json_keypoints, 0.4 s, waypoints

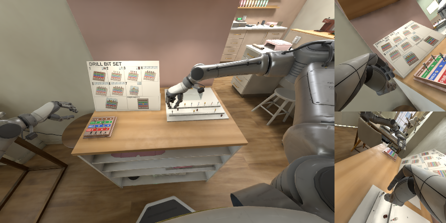R 590 -166 80, 1 7 -100, 18 98 7, 4, tips 16 36 134, 17 65 136, 7 47 80, -11 43 71. L 669 381 76, 47 -33 -82, -67 47 -57, 15, tips 16 -35 134, 24 -66 136, 6 -66 135, -11 -67 131. Base. Head -14 45. Camera 134 -19 519, 68 -17 -71, -24 -97 0
{"right": {"points": [588.6, -174.8, 199.3, 587.4, -178.1, 78.8, 591.7, -154.9, 80.5], "thumb": [16.2, 36.5, 134.3], "index": [16.9, 65.4, 135.9], "middle": [6.9, 47.3, 80.0], "ring": [-10.9, 43.4, 71.1]}, "left": {"points": [613.2, 421.2, 174.3, 657.8, 389.6, 66.1, 680.9, 373.2, 85.9], "thumb": [16.0, -35.2, 134.1], "index": [24.4, -65.8, 135.6], "middle": [6.4, -66.1, 135.4], "ring": [-11.1, -66.9, 131.3]}, "base": [0.0, 0.0, 0.000], "head": [-0.244, 0.785]}

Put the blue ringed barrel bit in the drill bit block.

{"right": {"points": [582.3, -171.4, 174.5, 580.9, -175.9, 53.9, 585.6, -150.2, 55.7], "thumb": [16.2, 34.5, 134.3], "index": [16.9, 66.4, 134.9], "middle": [6.9, 47.0, 79.9], "ring": [-10.9, 43.4, 70.5]}, "left": {"points": [612.8, 421.1, 174.1, 657.9, 389.9, 65.9, 680.9, 373.8, 85.6], "thumb": [15.5, -34.6, 134.9], "index": [24.4, -66.0, 135.6], "middle": [6.3, -66.1, 135.9], "ring": [-11.2, -67.7, 131.4]}, "base": [-0.2, -0.1, 0.000], "head": [-0.242, 0.784]}
